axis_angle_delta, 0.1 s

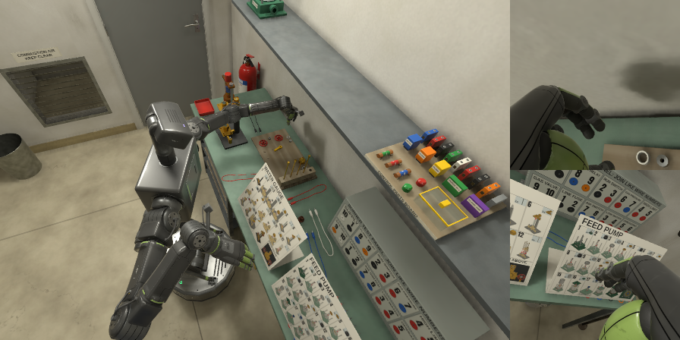R 304 -314 1205, -1 0 -100, 100 1 -1, 96, tips 15 -12 123, 21 106 124, 4 106 125, -13 107 122, -28 104 102. L 552 626 984, -2 0 -100, -52 -86 1, 33, tips 15 -23 124, 24 -71 125, 6 -71 125, -10 -40 66, -21 -39 59. Base. Camera 359 -625 2114, 0 60 -80, 100 6 4

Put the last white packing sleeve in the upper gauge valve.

right position: 0.0 0.0 0.0; rotation: -0.47 -0.88 -0.10 0.1; thumb: 0.0 0.0 0.0
left position: 0.3 0.0 -5.0; rotation: 0.26 -0.47 0.84 0.8; thumb: 0.0 0.0 0.0; index: 0.0 0.0 0.0; middle: 0.0 0.0 0.0; ring: 0.0 0.0 0.0; little: 0.0 0.0 -0.1
